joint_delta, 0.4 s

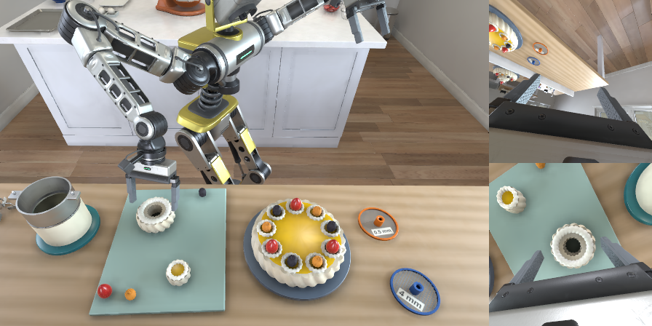R joints 42 143 -76 135 -101 45 82, 154 -545 83, 12 -36 -93, -95 -31 0, 110. L joints 125 38 -81 96 -82 85 -142, 481 105 385, 56 -26 -79, 42 91 0, 110. Torso joints 372. Camera 599 -831 692, -36 62 -70, 86 51 1

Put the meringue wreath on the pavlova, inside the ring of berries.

R499493490500483497512500 L500499500500500500500500
